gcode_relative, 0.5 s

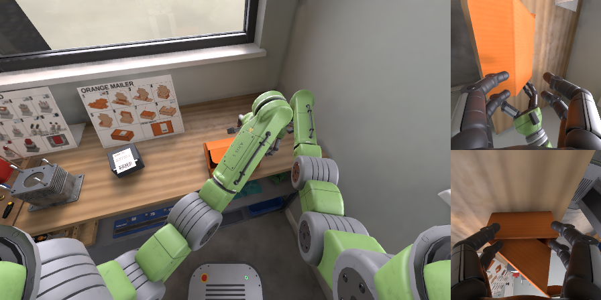R 624 -168 938, -11 49 -87, -97 -23 0, 84, tips 18 -50 147, 18 50 147, -18 50 147, -18 -50 147. L 559 -80 1081, 51 12 -85, 82 20 53, 56, tips 19 36 147, 18 -36 147, -18 -36 147, -18 36 147. Base. Head 0 52. Camera 110 -2 1560, 61 0 -79, 0 -100 0

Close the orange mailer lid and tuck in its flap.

T1 G91 G1 X0.5 Y0.8 Z-5.8 A0.0 B0.0 C0.0 S84.1
T2 G91 G1 X-18.1 Y15.6 Z-13.8 A0.6 B-0.5 C0.0 S56.0
